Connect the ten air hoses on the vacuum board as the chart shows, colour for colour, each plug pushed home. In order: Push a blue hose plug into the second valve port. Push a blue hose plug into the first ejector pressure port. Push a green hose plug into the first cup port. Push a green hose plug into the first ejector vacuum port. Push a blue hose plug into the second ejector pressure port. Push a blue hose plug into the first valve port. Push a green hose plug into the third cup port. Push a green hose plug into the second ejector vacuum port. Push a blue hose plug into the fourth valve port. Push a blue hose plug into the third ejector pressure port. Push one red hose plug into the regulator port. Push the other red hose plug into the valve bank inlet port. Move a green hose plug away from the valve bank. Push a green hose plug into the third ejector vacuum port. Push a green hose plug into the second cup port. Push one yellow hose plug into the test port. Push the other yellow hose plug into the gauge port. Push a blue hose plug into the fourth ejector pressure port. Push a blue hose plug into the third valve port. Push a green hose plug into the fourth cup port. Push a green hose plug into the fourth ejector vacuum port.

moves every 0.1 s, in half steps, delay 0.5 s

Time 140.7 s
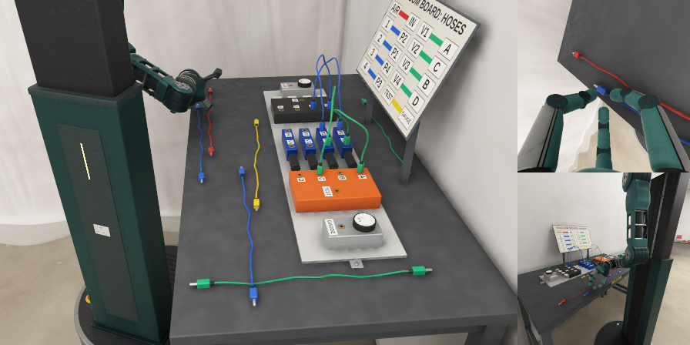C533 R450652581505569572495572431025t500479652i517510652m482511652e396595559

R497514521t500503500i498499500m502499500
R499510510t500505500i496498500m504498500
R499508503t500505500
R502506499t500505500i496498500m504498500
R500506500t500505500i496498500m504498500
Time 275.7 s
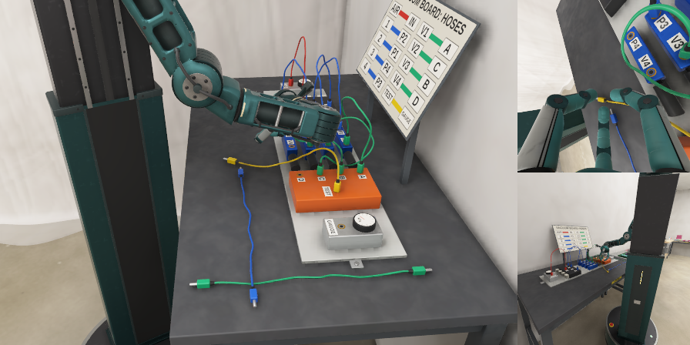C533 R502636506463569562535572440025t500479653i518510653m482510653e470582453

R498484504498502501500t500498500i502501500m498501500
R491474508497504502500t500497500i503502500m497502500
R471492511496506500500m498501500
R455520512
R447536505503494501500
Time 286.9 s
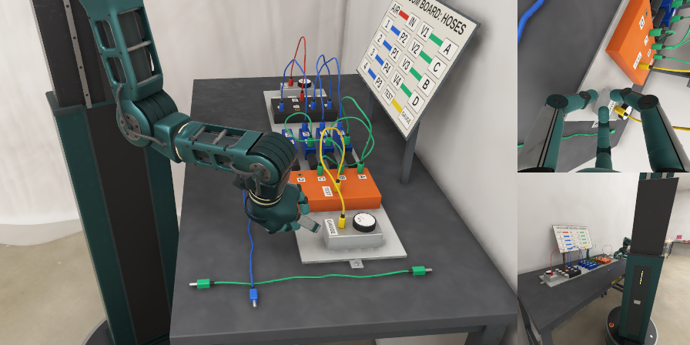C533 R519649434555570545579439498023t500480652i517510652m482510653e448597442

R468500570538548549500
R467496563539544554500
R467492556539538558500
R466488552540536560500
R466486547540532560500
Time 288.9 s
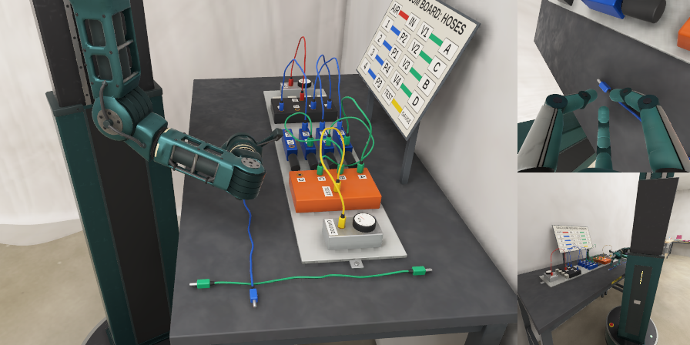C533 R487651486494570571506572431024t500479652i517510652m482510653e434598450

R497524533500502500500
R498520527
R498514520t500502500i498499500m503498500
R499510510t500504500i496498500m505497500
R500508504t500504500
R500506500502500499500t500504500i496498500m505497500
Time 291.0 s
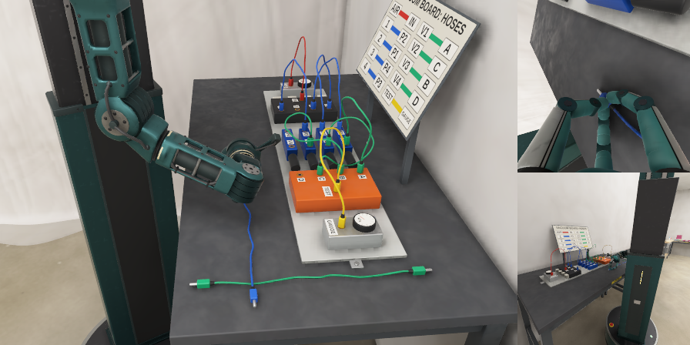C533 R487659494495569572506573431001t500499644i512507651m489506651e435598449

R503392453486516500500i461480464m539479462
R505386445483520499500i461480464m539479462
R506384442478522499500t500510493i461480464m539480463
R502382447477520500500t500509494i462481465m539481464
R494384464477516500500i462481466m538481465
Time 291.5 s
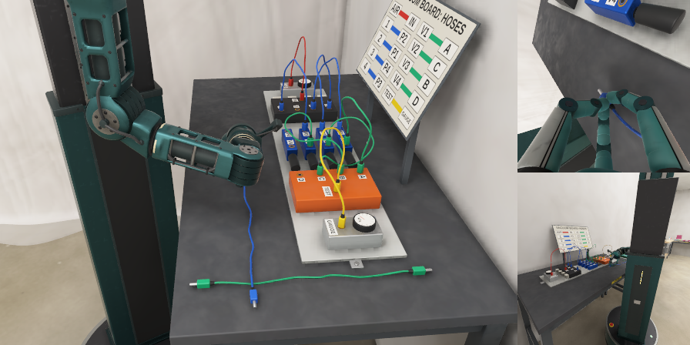C533 R487648492495572569505569428001t500501644i512507651m489506652e429598451

R479400511480496498500t500508495i462481466m539481464
R464422563487474499500i462481465m539481463
R455450597498458501500i461482465m539481463
R453474612505454504500i462482466m539482464
R453492621507456503500t500507496i462482466m539482464
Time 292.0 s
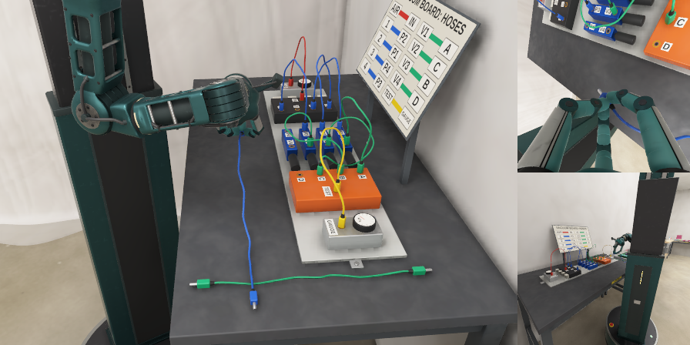C533 R488618478507583555493556417001t500501644i512507651m489506652e424597454

R459504623507458503500i462482466m539482464
R478522620502452499500i461482466m540482464
R505540613499446494500t500506497i462483466m539482465
R547554593494444490500i462483467m539483465
R582562571489446486500t500505497i462484467m539483465
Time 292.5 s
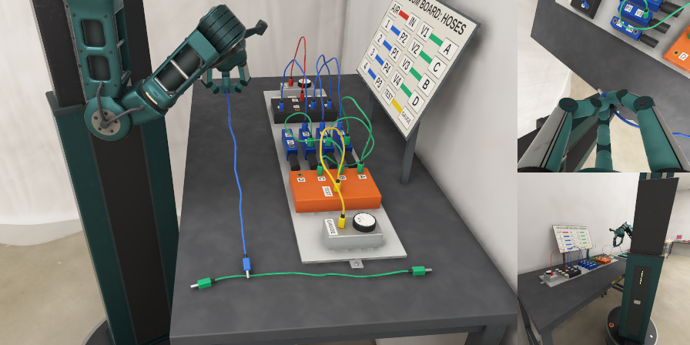C533 R479600493496588548512548413001t500501645i512507651m489506652e430598449

R600568553478456481500t500504498i462484468m539483466
R597574541466470476500i463484468m538484466
R584578532452482469500t500503499i462484467m539483465
R574580527443492458500i462484467m539483465
R563570522442498449500i462484467m539484465
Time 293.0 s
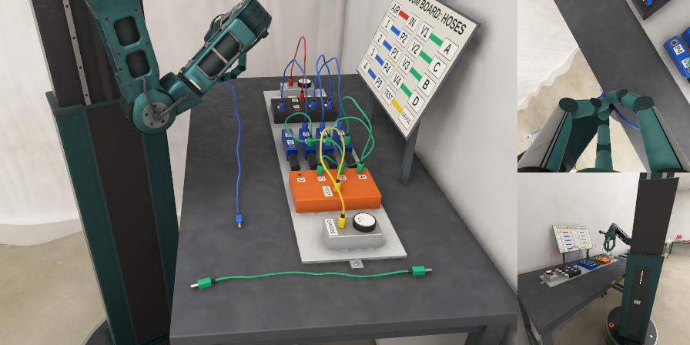C533 R476608522479589540550545426001t500500645i512507651m489506652e448597457

R556556517444498445500t500503499i463485468m538484466
R550540516452496443500t500502499i463485469m538484467
R543528516463494445500t500502500i463485469m538485467
R530522514476494458500i463485469m538485467
R516518511486494471500t500501500i463485468m538485466
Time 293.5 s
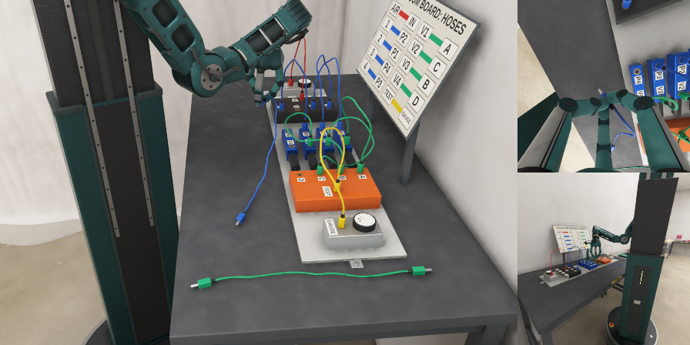C533 R501629532494600501574505433001t500500645i512507651m489506652e468586478

R507514507494496483500i463485469m538485467
R503512505497498492500t500500501i463486470m538485468
R501508502i463486470m538485468
R501504502i463486469m538485467
Ri463486469m538485467
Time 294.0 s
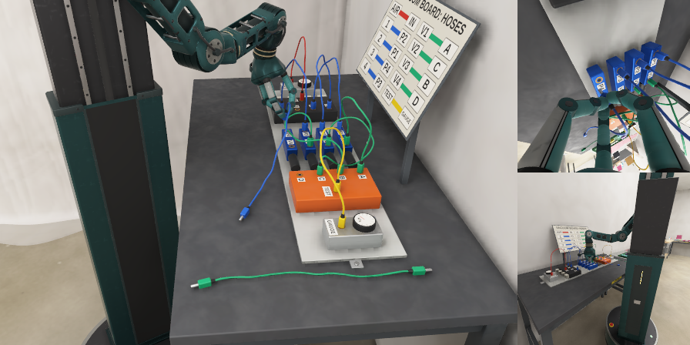C533 R514639535537586464566448445001t500499646i512507651m489506652e466580492

Rt500500501i463486470m538486468
Rt500499501i464487470m538486468
R499502498i464487471m537486469
Rt500498502i464487471m537486469
R497502499497502499500i464487471m537487469
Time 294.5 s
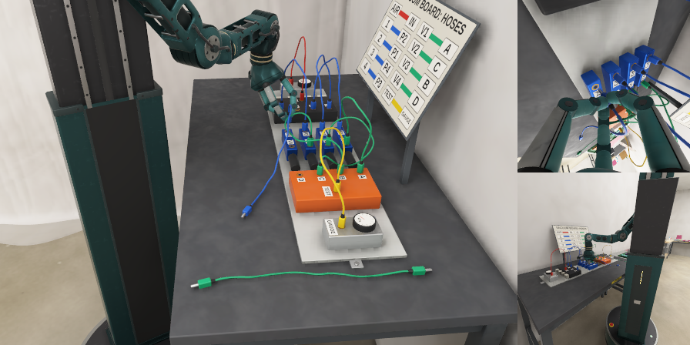C533 R515642536545581462562441448002t500499646i512507651m489506652e465579494

R496504498494502499500i464487471m537486469
R497508499497502499500i464487471m537487469
R498508501i464487471m537487469
R500510500i464488472m537487470
R500512500t500499501i465488472m537487470
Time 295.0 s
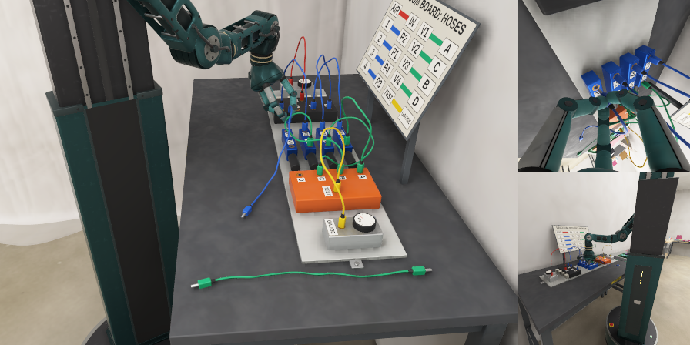C533 R515642536545581462562441448003t500498647i512507651m489506652e465580494

R500516500i465488472m537487470
R502516499t500498501i465488472m537487470
R502518499i465488473m537487470
R503522498t500499501i465488473m537487470
R503520498i464488471m538487469
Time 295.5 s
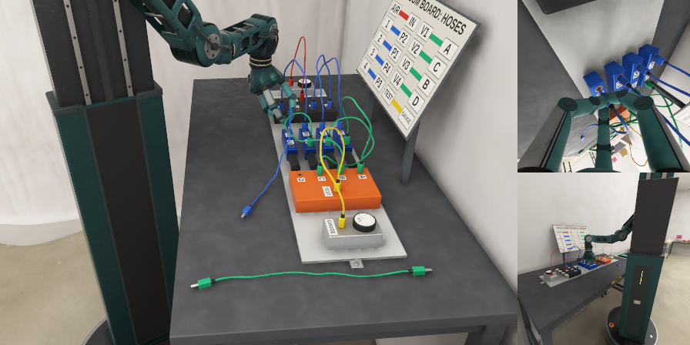C533 R515644536544580460561440448003t500497648i512507651m489506652e465579495

R502524496t500501500i463487470m538486468
R502526496i463487470m538486468
R502524496t500515489i469482476m532482474
hold
Rt500514489i469482475m533481473
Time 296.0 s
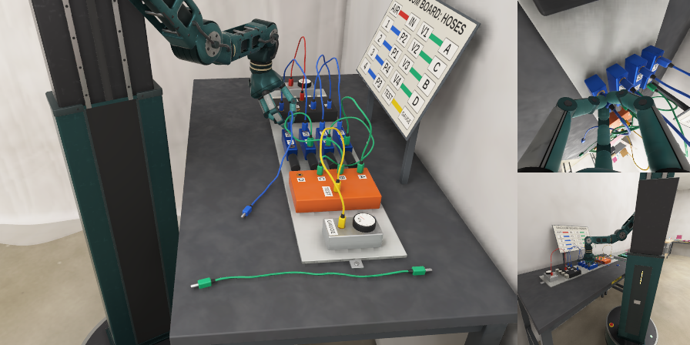C533 R515647536545580460561440448003t500496648i512507651m489506651e465578495

Rt500514490i468481474m534480472
Rt500514489i466481472m535480470
R502516496t500511492i473484479m529483478
R501508497t500504498i490494495m511494495
R499500498500500500500t500499500i500500501m500500501
R500498500t500497501i501500500m499500500
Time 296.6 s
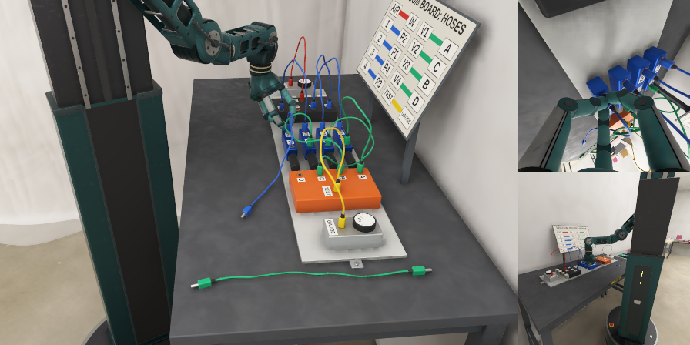C533 R515649536545580460560440448002t500499646i512507651m489506651e465578496

R499498498t500499500i499499499m501499499
R499494498t500499500i499499499m501499499
R499488498t500496500i502501499m498501499
R497480502t500489503i504502499m496503499
R493474507t500487505i505503500m495503499
R484464515t500488505m496502500
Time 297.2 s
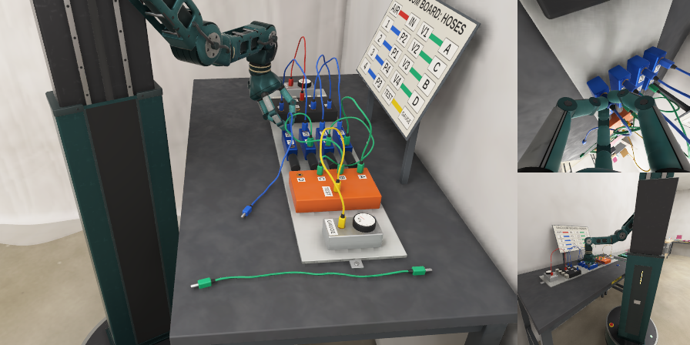C533 R515648536545580460560440448005t500498646i514508652m487508653e465578495

R473454521t500492504i501500501m498501501
R464440525503502505500t500495502
R457434522507506515500
R466452498518514536500t500498501
R479476471530518555500
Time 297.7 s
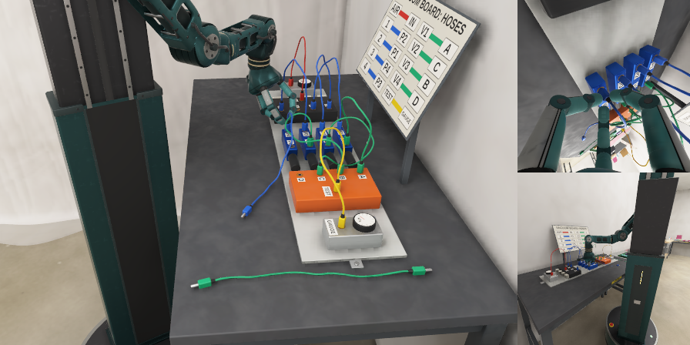C533 R513643537545580460561440448019t500487649i518510651m483510651e464579495

R492482450540518560500
R495478439548516557500
R488486420552510538500
R475498404550506511500
R466522396526502474500
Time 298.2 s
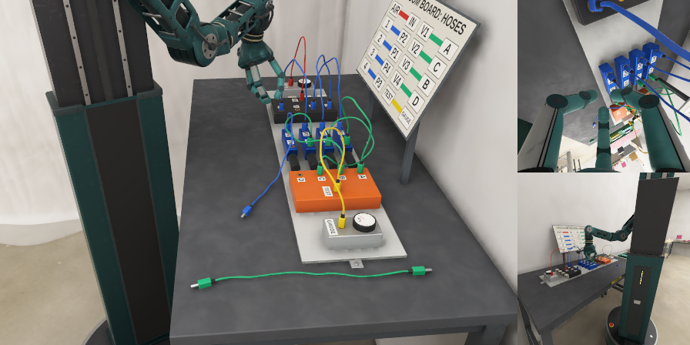C533 R504630541528590466566457439025t500480652i518510652m482510652e463579495

R465538395499498446500
R473532389480490435500
R484512385470482436500
R488500380464474447500
R488496375460470455500
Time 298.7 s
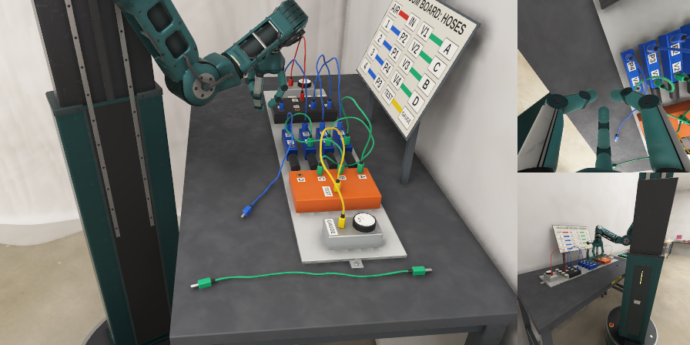C533 R499627522498600507567506426025t500479653i518510652m482510652e464590471

R483494376456466457500
R481490380453466456500
R482488396455470458500
R485486412459472462500
R492488434466478469500
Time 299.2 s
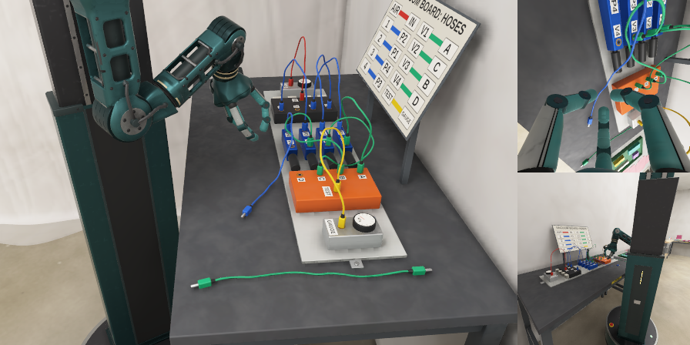C533 R495631492549587492568456442025t500479653i518510652m482510652e434598448

R495492454476484477500
R497498476488492489500
R499500491
hold
hold
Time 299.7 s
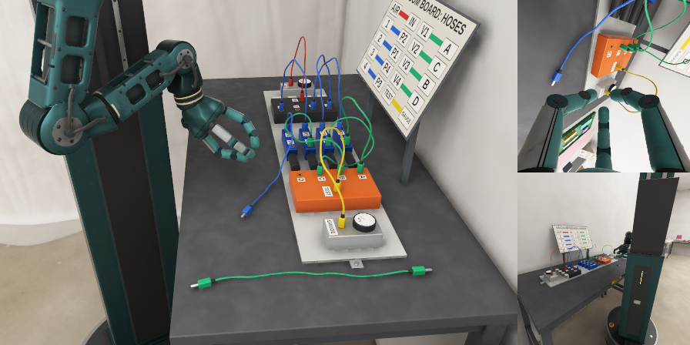C533 R492627464580558483556418484025t500479653i518510652m482510652e413591425

B500500500
B496500506
B488500516
B479499531
B471499547
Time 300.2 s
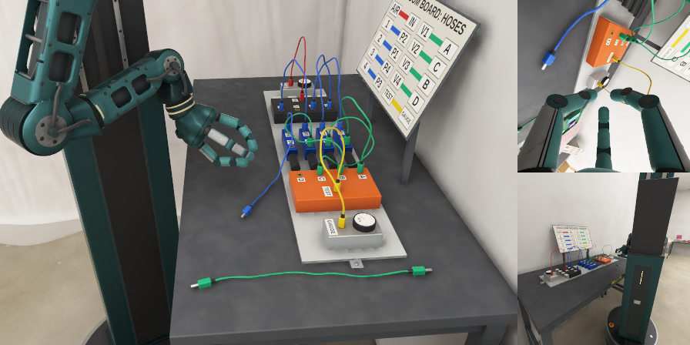C533 R491626459585550483550414493025t500479653i518510652m482510652e409587417

B463498559
B456497569
R498500504 B451495577
B446494582
B442494584
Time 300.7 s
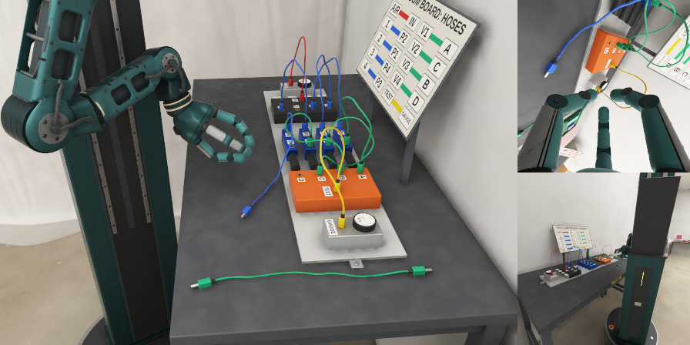C533 R489627467585551487550414495025t500479653i518510652m482510652e408587421

B440494584
B440493584
B440493583
B442494577
B446494569
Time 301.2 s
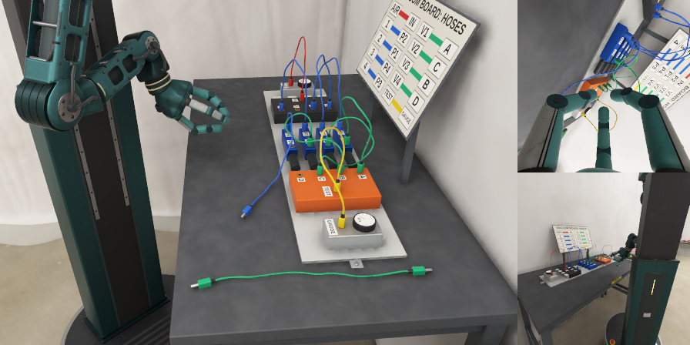C533 R473627503586551508550414507025t500479653i518510652m482510652e406587438

B451495564
B456496555
B463496544
R503500498 B471497535
B480497523
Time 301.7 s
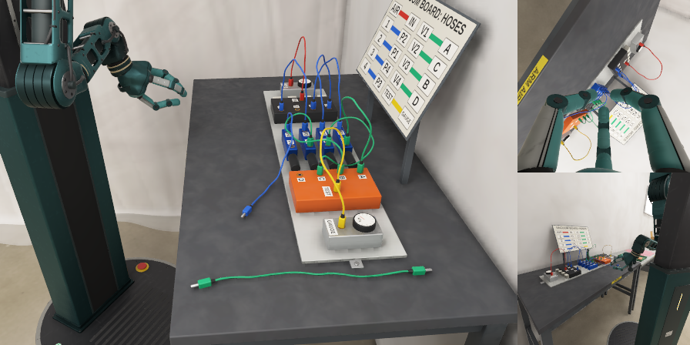C533 R441627541580550533545414522025t500479653i518510652m482510652e397587458

R505500497500500500500 B488498512
B498498507
B511498513
B526499532
B539500556
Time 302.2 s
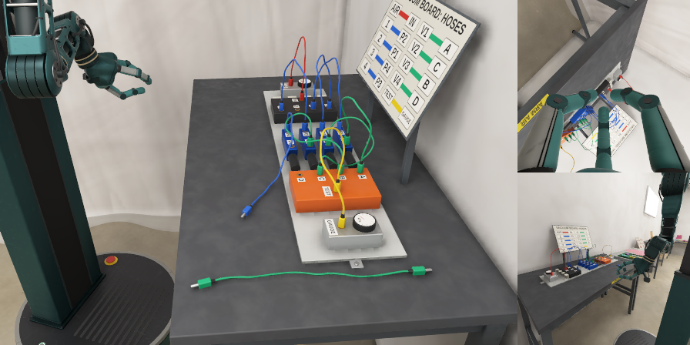C533 R415626559573550547540414530025t500479653i518510652m482510652e387587470

B550502573
B556503579
R504502502 B557504580
B555504577
B548504567
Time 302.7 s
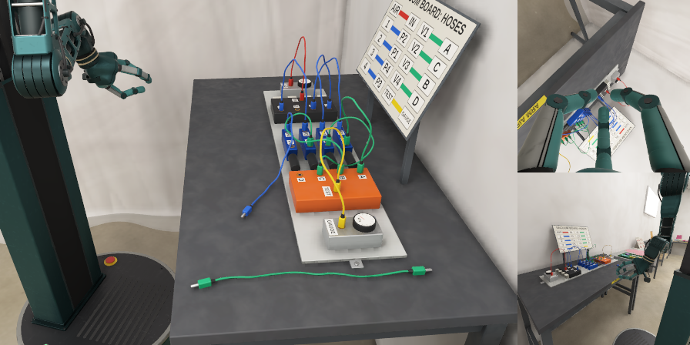C533 R417626559571550550538413532025t500479653i518510652m482510652e390587471

B537503552
B523502534
R494498499
hold
R493498497
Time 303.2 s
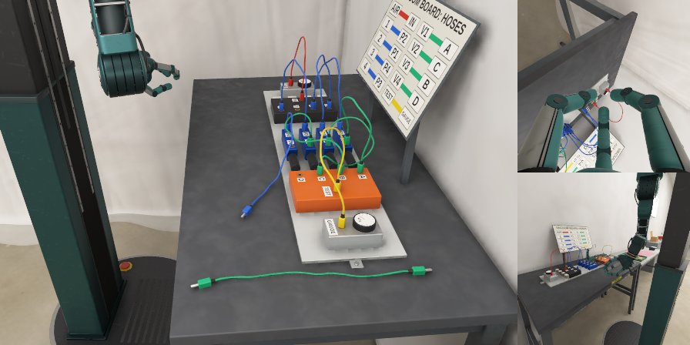C533 R435627567556550566530414540025t500479653i518510652m482510652e429587474

hold
hold
hold
hold
hold
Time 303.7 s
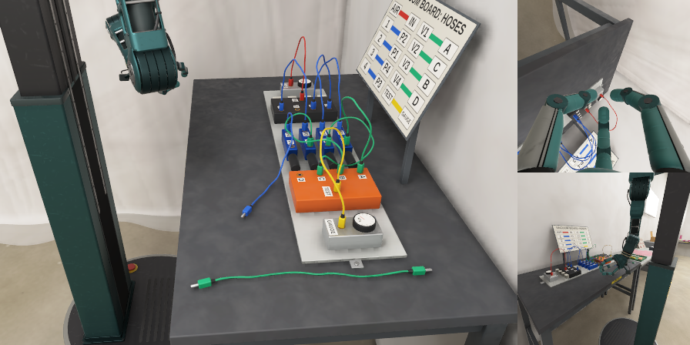C533 R438627570550550570527414543025t500479653i518510652m482510652e443587478

hold
hold
R518490498493500493500 B500500500
R537484495483502487500
R559500484470502483500
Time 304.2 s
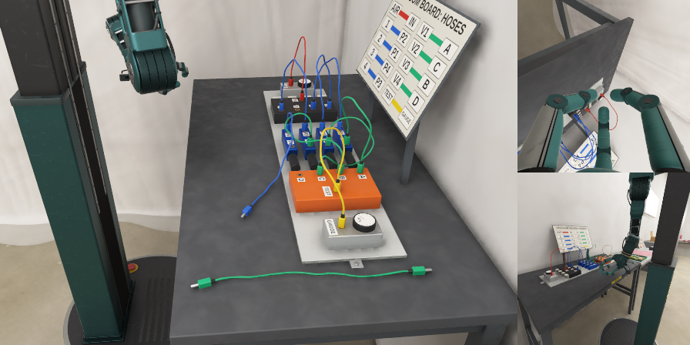C533 R439627570550550570527414543025t500479653i518510652m482510652e443587478

R575524472458502482500
R584544457447500484500
R587556447440500488500
R591558438437500494500
R592552433439500501500
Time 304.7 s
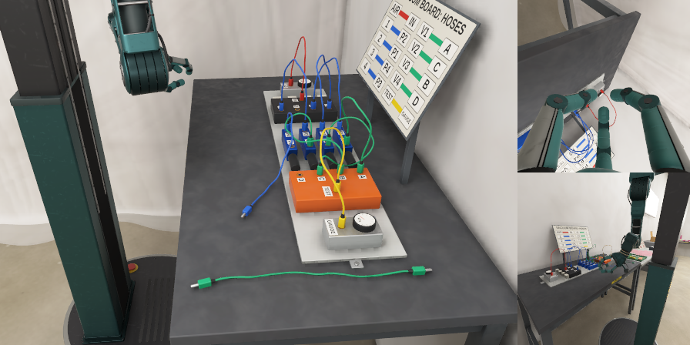C533 R443625569554553566522416550025t500479653i518510652m482510652e439588478

R590540422444500505500
R585528413445500506500
R579514403447502510500
R571502399451504512500
R560490392456510516500
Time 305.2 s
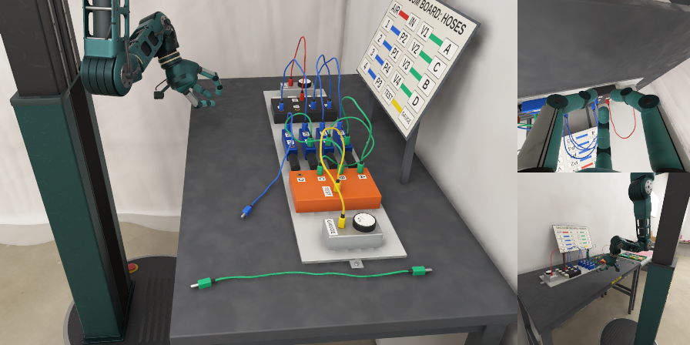C533 R466638555559573535513448585025t500479653i518510652m482510652e418592485

R547482388458514517500
R534478382461518520500
R526478380462520522500
R520486378460524527500
R516496379459526536500
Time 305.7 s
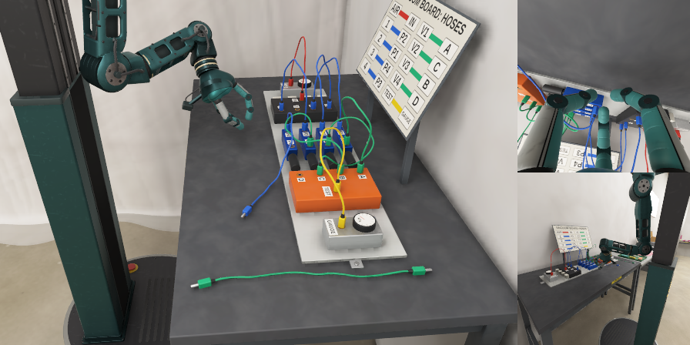C533 R487643529551586498517493598025t500479653i518510652m482510652e412596502

R519512387457524541500
R522526396458520545500
R521536409464514544500
R515542422471510540500
R507542439479506530500
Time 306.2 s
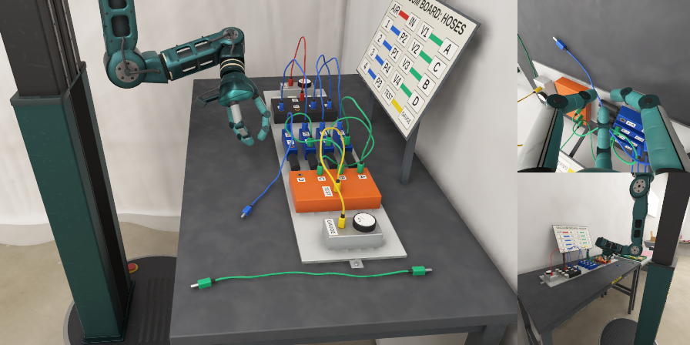C533 R494639496527588460530531590025t500479653i518510652m482510652e419598513

R501534460487502520500
R497524476495500510500
R494514487498500504500
R496508493
R498504497500500500500
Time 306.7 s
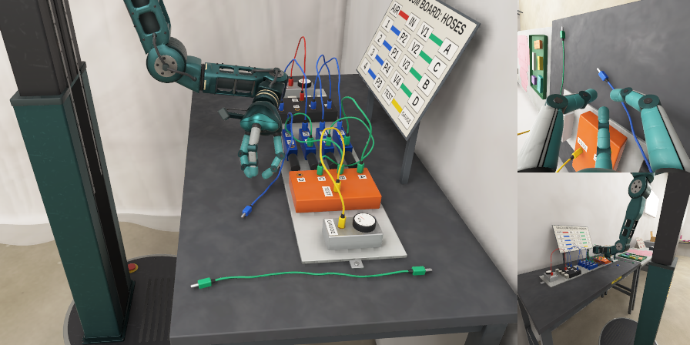C533 R497647471487573433523568570025t500479653i518510652m482510652e444596517

R501502497
R502502499
hold
hold
R495508492
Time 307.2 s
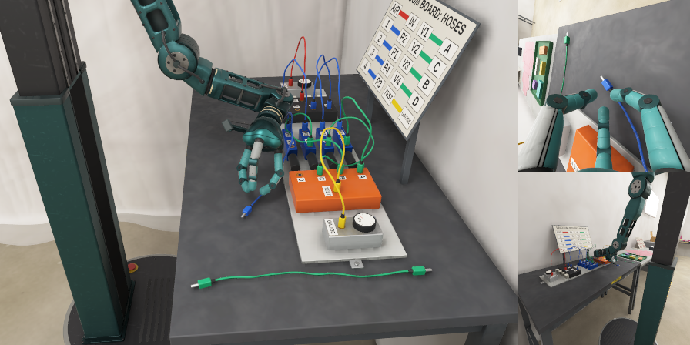C533 R495651466481569430519572567025t500479653i518510652m482510652e451594516

R488516481
R484522475501502502500
R486522474
R489520479
R490516485t500503500i499499500m502499500
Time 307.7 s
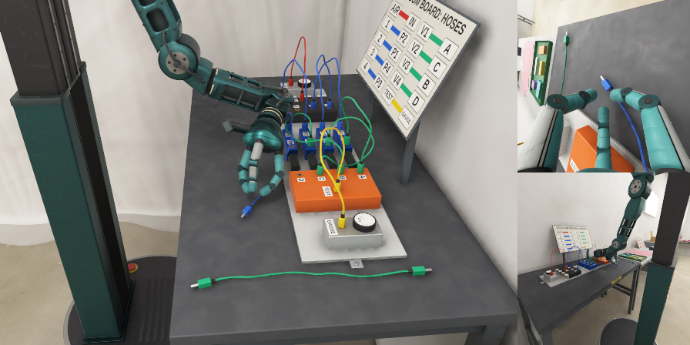C533 R496652465481569431519572567025t500479653i518510652m482510652e452593516

R495510492t500505500i497498500m504498500
R499506498t500505500
R502506499t500505500i496498500m504498500
R500506500t500505500i496498500m504498500
R500504500t500505500m504498500
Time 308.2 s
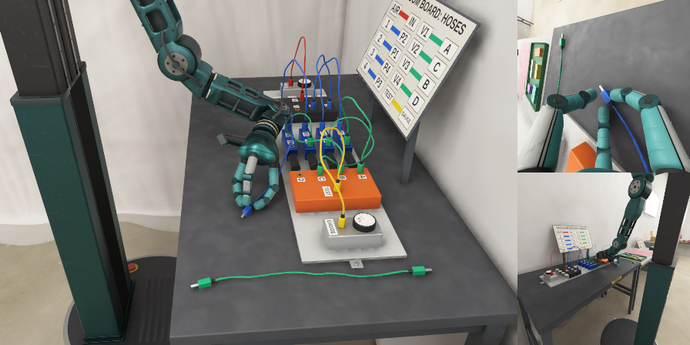C533 R492657459480570431519572567025t500479653i518510652m482510652e452593514

R500504500t500503498i496498498m504497498
Rt500511493i485491490m516491490
R500506500t500519487i474485481m526485480
R500504500t500521485i469482475m531482474
Rt500520485i464479467m536479466
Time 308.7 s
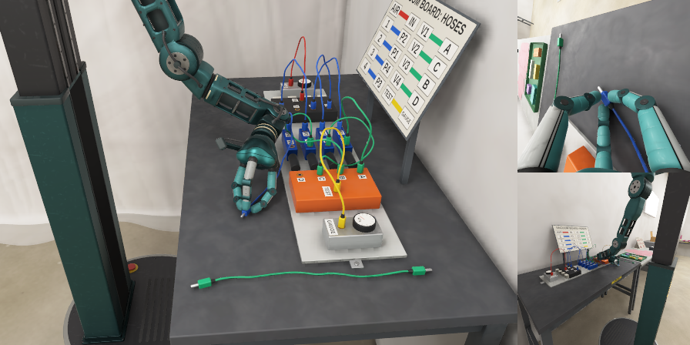C533 R492659458480569431519572567013t500487653i514508652m487508653e453593513

hold
Rt500517488i464479466
R501502502m536480466
R506490506502500496500t500515490i463480466
R510474512504502488500i463480465m537480465
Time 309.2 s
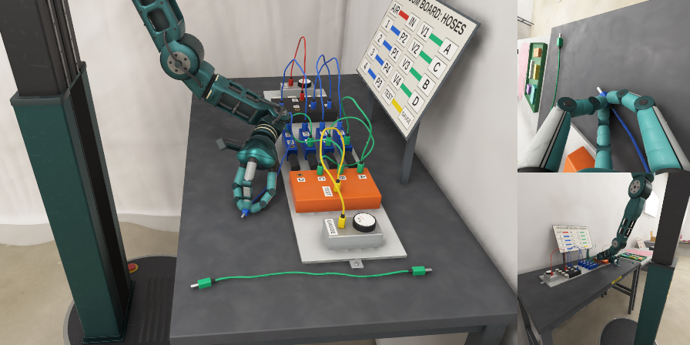C533 R492659458480569431519572567003t500497646i512507651m489506651e454593513

R513462532508504476500
R511460555516506462500t500513491i463480465m537480465
R510464579525506449500i463480465m537480465
R509470596533508439500i462480464m537481464
R505478610541508437500i462480464m537481464
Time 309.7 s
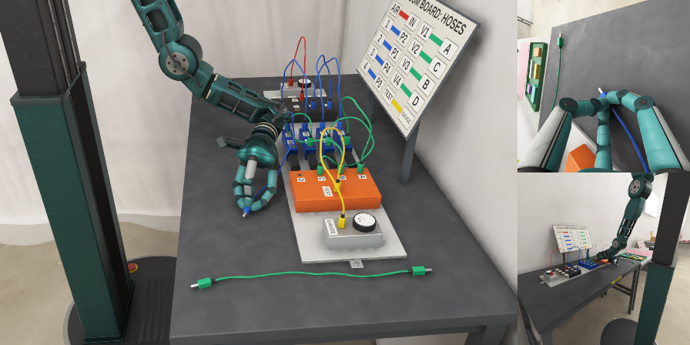C533 R492658459481570431520571567001t500500645i512507651m489506651e453593513

R504486616546510438500i462481464m538481464
R500490620548514441500t500512492i462481464m538481464
R497494623551518446500i462481464m538481464
R495496624553522453500i462481464m538482464
R498498624553526457500i461481464m538482464
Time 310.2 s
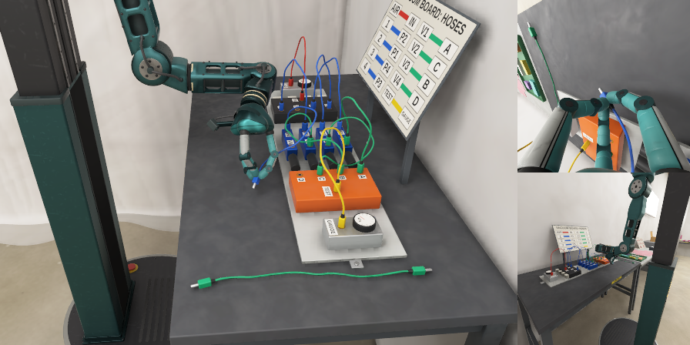C533 R496649479512585448549540577001t500500645i512507651m489506651e435597516

R501498625549530462500t500511493i461482464m538482464
R503496625548534467500i461482464m538482464
R504492627545532474500i461482464m538482464
R504488627541530479500t500510494i461482464m538482464
R502484627537530484500i461482464m538483464
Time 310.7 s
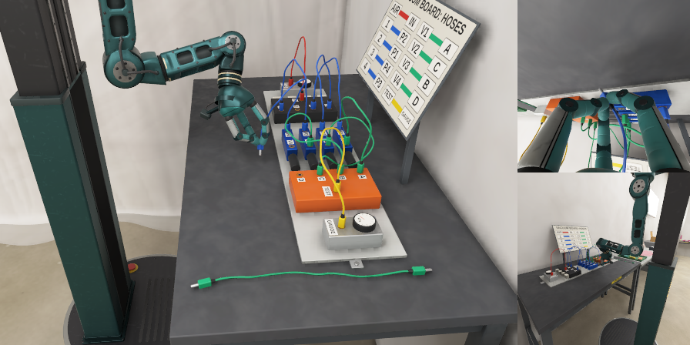C533 R496646512550585482566477571001t500500645i512507651m489506651e419598513

R499482626535532488500t500509495i461482464m538483464
R497482627532534491500i461482464m538483464
R501482625530540495500t500508495i461483464m538483464
R522480614527552502500t500507496i462483465m538484465
R550480591522562509500i462483465m538484465
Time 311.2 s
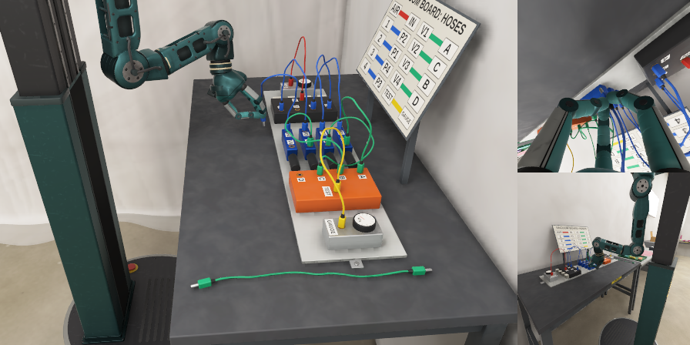C533 R497644545568573495570437534001t500500645i512507651m489506651e420598511

R586482543513566513500t500506497i462483465m538484466
R607488494505564516500i462484465m538484465
R603498461501554516500t500505497i462484465m538484465
R583506452501542513500i462484465m538484466
R552516463501528509500t500505498i462484466m538485466
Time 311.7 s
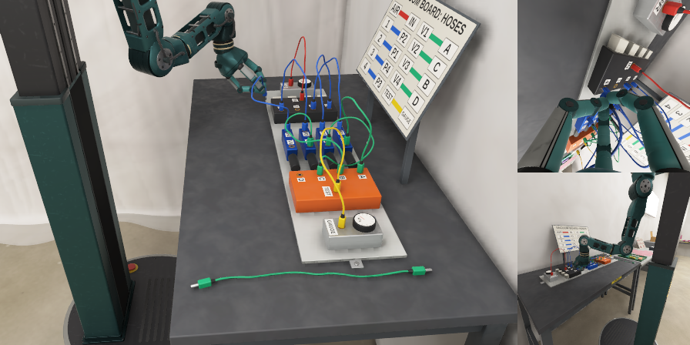C533 R499638576568572486571431488001t500500646i512507651m489506651e433597526

R525522480500516504500t500515489i467481472m533481471
R507518493501506502500
R503512501
R498508501
R498504501
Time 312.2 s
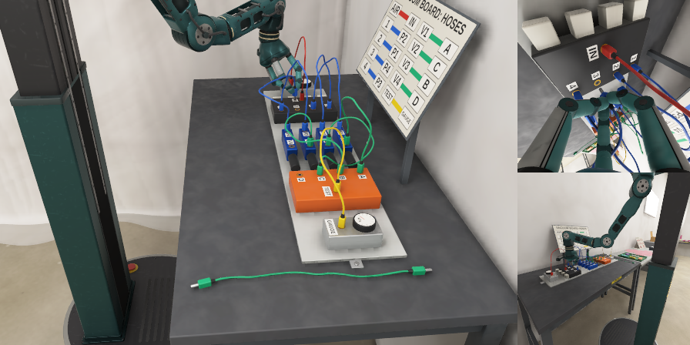C533 R523638572544580460564440451001t500500646i512507651m489506651e457586543

hold
Rt500515489i466480470m534480470
hold
hold
hold
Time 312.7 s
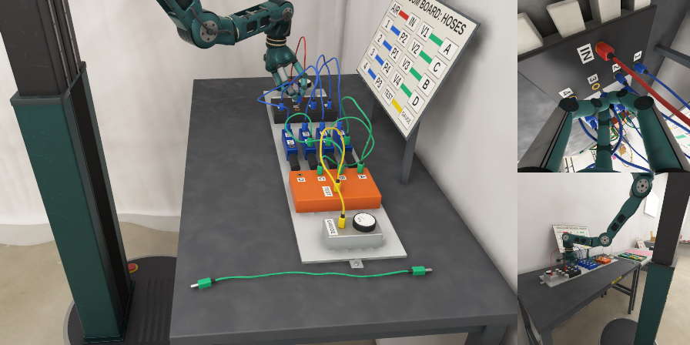C533 R524642570541581458562441448002t500501645i512507651m489506651e460584544

R498502501496506500500
R497502502492508503500
R497504502492506503500t500514490i466481472m534481471
R500506500
R500510500
